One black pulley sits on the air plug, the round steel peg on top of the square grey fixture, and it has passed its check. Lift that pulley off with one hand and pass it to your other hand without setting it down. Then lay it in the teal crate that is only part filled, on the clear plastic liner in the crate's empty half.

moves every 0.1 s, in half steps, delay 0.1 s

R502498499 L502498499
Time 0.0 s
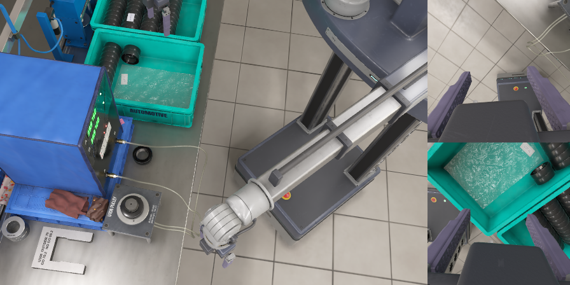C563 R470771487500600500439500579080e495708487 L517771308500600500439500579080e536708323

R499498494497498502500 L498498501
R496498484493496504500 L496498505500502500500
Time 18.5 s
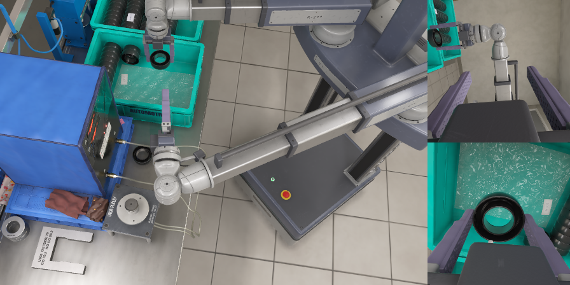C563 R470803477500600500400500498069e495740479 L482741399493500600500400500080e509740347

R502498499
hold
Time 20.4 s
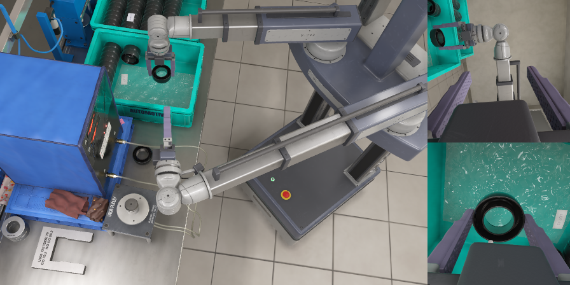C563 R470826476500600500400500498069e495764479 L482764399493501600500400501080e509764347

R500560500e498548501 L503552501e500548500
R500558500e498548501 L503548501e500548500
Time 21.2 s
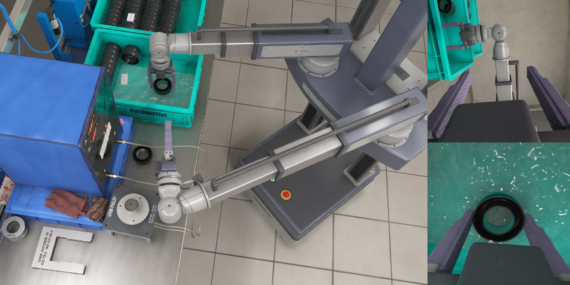C563 R470846476500600500400500498069e495783479 L482783399493500600500400500080e509783347

L503498501500500500500
hold
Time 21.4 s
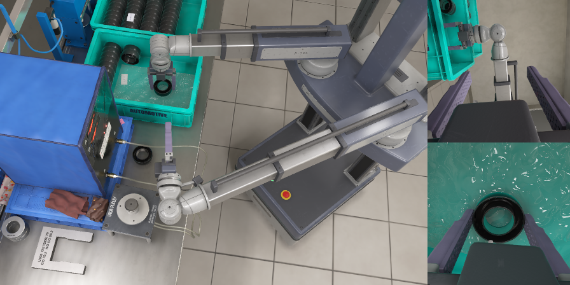C563 R470846476500600500400500498069e495783479 L482783399493500600500400500080e509783347

hold
hold
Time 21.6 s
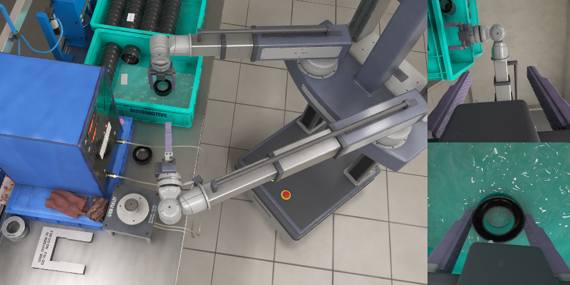C563 R470846477500600500400500498069e495783479 L482783399493500600500400500080e509783347

hold
R502498499500500500511
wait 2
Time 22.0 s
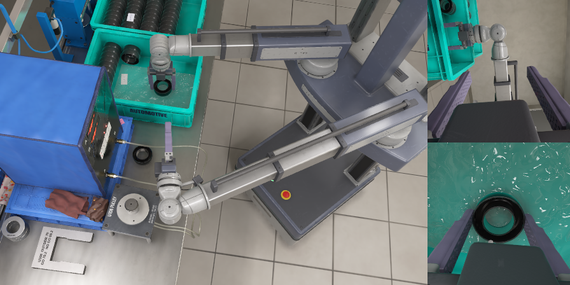C563 R470846476500600500400500498071e495783479 L482783399493500600500400500080e509783347

hold
hold
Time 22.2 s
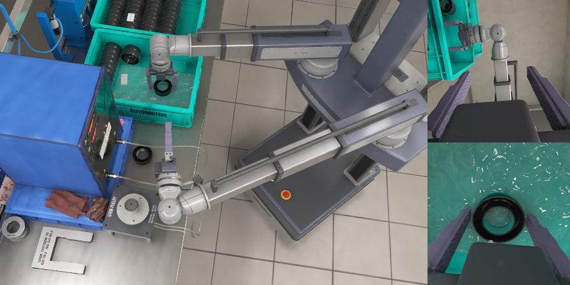C563 R470846476500600500400500498080e495783479 L482783399493500600500400500080e509783347

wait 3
R500496500 L502494499
R500486500e500488500 L502486499e499488498
R502472499e500474500 L502472499e499474498
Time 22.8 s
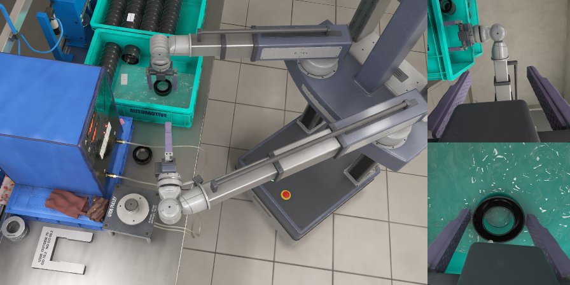C563 R470846476500600500400500498080e495783479 L482783399493500600500400500080e509783347

R503456501e500460500 L502456499e500460500
R503442501e500452500 L502442499e500452500
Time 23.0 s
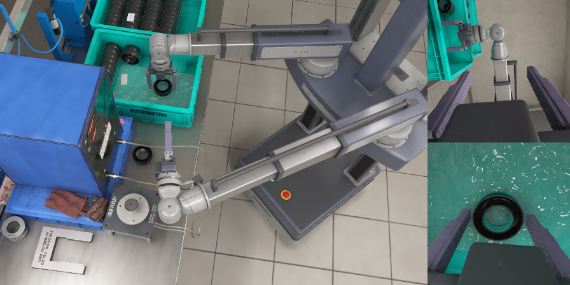C563 R470843476500600500400500498080e495779479 L482780399493500600500400500080e509779347

R500436500e500450500 L502436499e500450500
R502436499e500452500 L503440501e500452500
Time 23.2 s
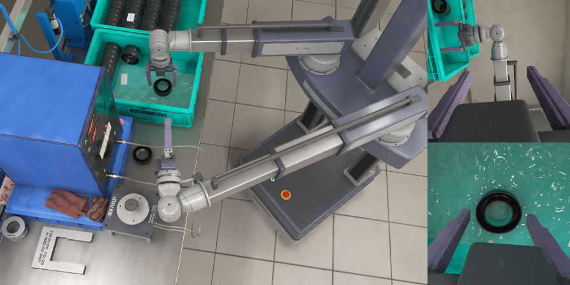C563 R470838477500600500400500498080e495774479 L482775399493499600500400499080e509774347

R502436499e500452500 L503442501e500452500
R502436499e500452500 L503444501e500452500
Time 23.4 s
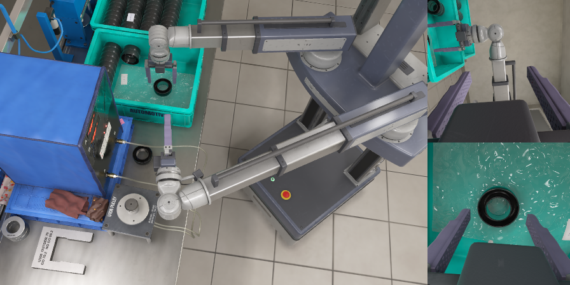C563 R470833476500600500400500498080e495769479 L482769399493498600500400498080e509769347

R502436499e500452500 L502444499e499452498
R502436499e500452500 L502444499e499452498
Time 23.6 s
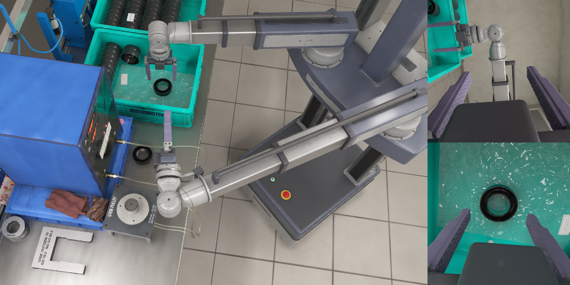C563 R470828476500600500400500498080e495764479 L482764399493498600500400498080e509764347

R502436499e500452500 L502444499e499452498
R500440500e500452500 L502448499e500452500
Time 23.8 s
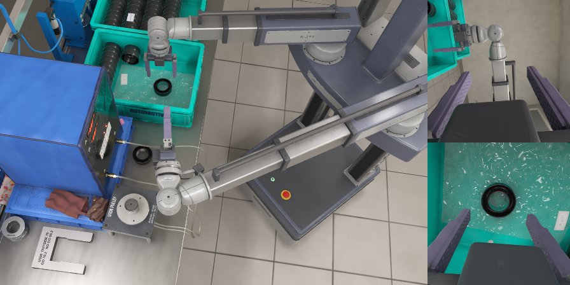C563 R470823476500600500400500498080e495759479 L482759399493498600500400498080e509759347

R500448500e500452500 L502456499e500452500
R503464501e500466500 L502470499e500466500
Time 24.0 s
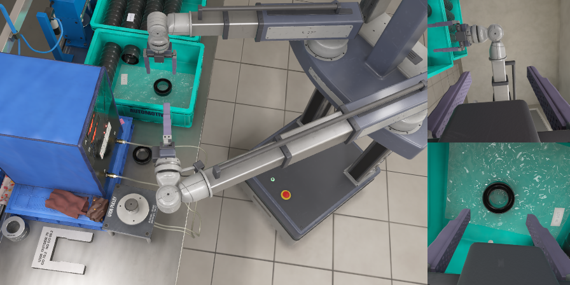C563 R470819476500600500400500498080e495756479 L482756399493498600500400498080e509756347

hold
hold
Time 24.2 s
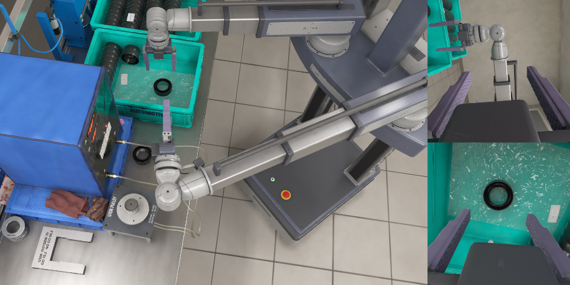C563 R470815476500600500400500498080e495752479 L482752399493500600500400500080e509752347

hold
hold
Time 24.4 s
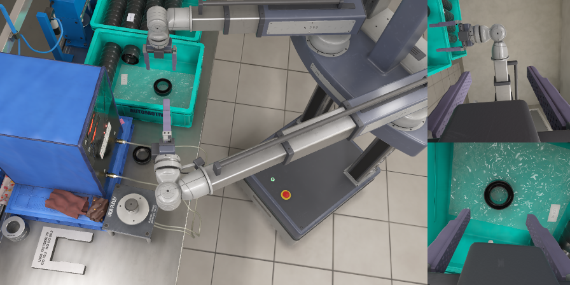C563 R470815477500600500400500498080e495752479 L482752399493500600500400500080e509752347

hold
hold
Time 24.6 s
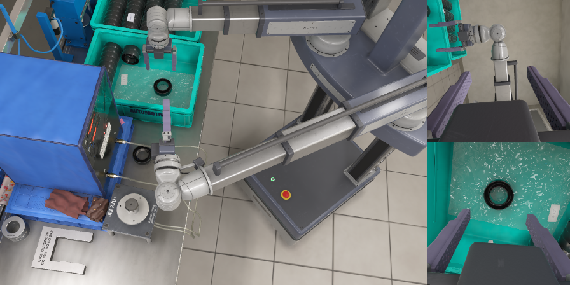C563 R470815477500600500400500498080e495752479 L482752399493500600500400500080e509752347

hold
hold
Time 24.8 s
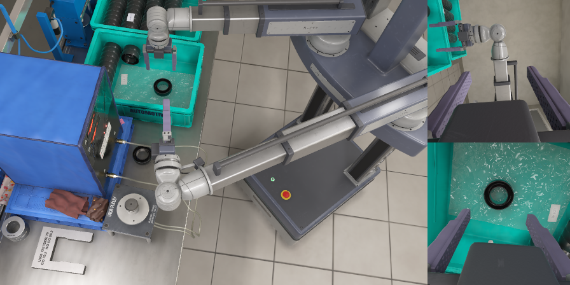C563 R470815477500600500400500498080e495752479 L482752399493500600500400500080e509752347

hold
hold
